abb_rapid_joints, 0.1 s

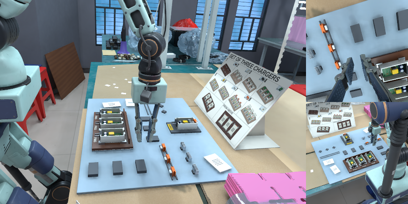R joints 4 34 -12 118 14 30 67, 440 -101 85, -1 0 -100, -100 4 1, 21. Torso joints 349. Base. Camera 290 -722 489, 24 88 -41, 97 -23 8
MoveAbsJ [3.8,34.1,-12.0,117.9,13.8,29.8,66.5], vmax, fine, tool0;
g_MoveTo 21.4;
Set_torso [349.2];
Set_base [0.0,0.0,0.0];

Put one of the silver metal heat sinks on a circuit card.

MoveAbsJ [6.8,38.9,-12.3,107.8,13.5,34.6,64.4], vmax, fine, tool0;
Set_base [-0.1,-0.1,0.0];
